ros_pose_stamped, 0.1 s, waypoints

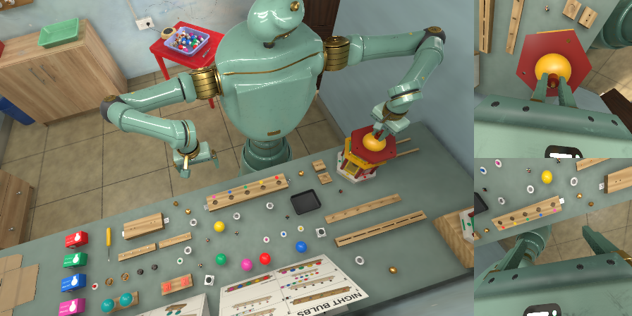R 337 -320 309, -1 0 -100, 0 -100 0, 110. L 334 346 252, 1 1 -100, -96 -29 -1, 21. Base. Camera 767 -185 1042, -51 0 -86, 19 98 -11
right_pose: {position: {x: 0.3372, y: -0.3199, z: 0.3092}, orientation: {x: -1.000, y: -0.001, z: 0.005, w: 0.002}}
right_gripper: {position: 0.1100}
left_pose: {position: {x: 0.3341, y: 0.3460, z: 0.2519}, orientation: {x: -0.802, y: 0.597, z: 0.000, w: 0.007}}
left_gripper: {position: 0.0210}
base: {forward: 0.0000, left: 0.0000, turn_left: 0.000}

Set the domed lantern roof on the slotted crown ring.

right_pose: {position: {x: 0.3366, y: -0.3198, z: 0.3091}, orientation: {x: -1.000, y: 0.000, z: 0.001, w: 0.000}}
left_pose: {position: {x: 0.3282, y: 0.3375, z: 0.2451}, orientation: {x: -0.798, y: 0.602, z: -0.001, w: 0.002}}
left_gripper: {position: 0.0000}
base: {forward: 0.0001, left: -0.0007, turn_left: 0.000}
